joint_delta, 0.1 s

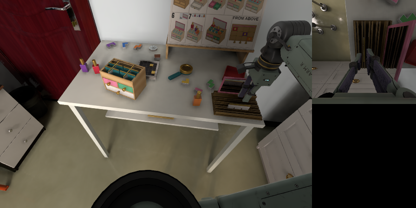R joints 95 100 -84 89 -81 96 -79, 580 -427 98, 0 0 -100, 95 -30 0, 13. Torso joints 618. Base. Camera 232 -12 542, 63 -10 -77, -16 -99 0

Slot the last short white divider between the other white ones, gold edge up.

R500489489507489488503500 B500500500
